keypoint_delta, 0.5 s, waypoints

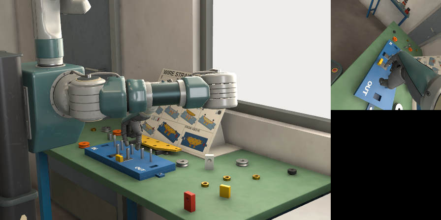R -124 503 1605, -1 100 0, -67 -1 74, 25, tips 14 19 124, 15 75 125, 6 44 74, -10 40 66, -21 39 59. Base. Camera 602, 0 23 97, 100 2 0

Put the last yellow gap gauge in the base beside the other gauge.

R654495381508499499492500496t500500500i500499500m500500500r500500500l500500500 B500500500
